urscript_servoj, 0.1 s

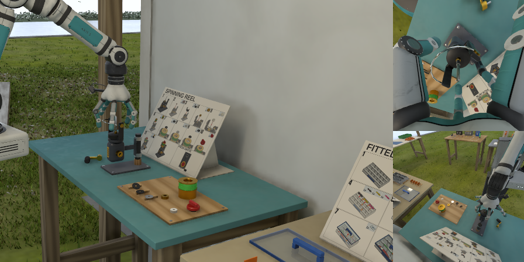R joints 19 11 115 0 54 10, 496 -146 174, 0 0 -100, 88 -48 0, 105, tips 0 -61 147, 112 -37 129, 36 49 146, -36 49 147, -113 -37 129. Torso joints 675. Camera -685 -1595 655, 72 64 -26, 67 -74 4
servoj([0.3272, 0.1993, 1.9991, 0.0040, 0.9393, 0.1694])
rq_move(85)
set_thumb([0.000, -0.061, 0.147])
set_index([0.112, -0.037, 0.129])
set_middle([0.036, 0.049, 0.146])
set_ring([-0.036, 0.049, 0.147])
set_little([-0.113, -0.037, 0.129])
set_torso([0.675])

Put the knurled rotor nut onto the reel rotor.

servoj([0.3392, 0.1524, 1.9554, 0.0033, 1.0320, 0.1538])
rq_move(103)
set_thumb([0.000, -0.054, 0.147])
set_index([0.112, -0.036, 0.129])
set_middle([0.032, 0.043, 0.146])
set_ring([-0.032, 0.043, 0.147])
